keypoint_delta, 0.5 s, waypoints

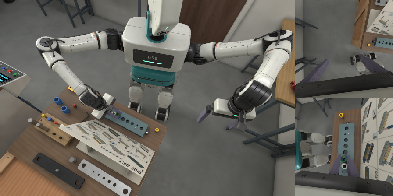R -147 822 331, 36 93 7, -51 26 -82, 23. L 320 612 213, 0 100 0, -98 0 19, 128. Base. Camera 910, 3 88 48, 100 -4 0

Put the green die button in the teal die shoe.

R525521481490503494515493528 L500500500500500500500500500 B500500500
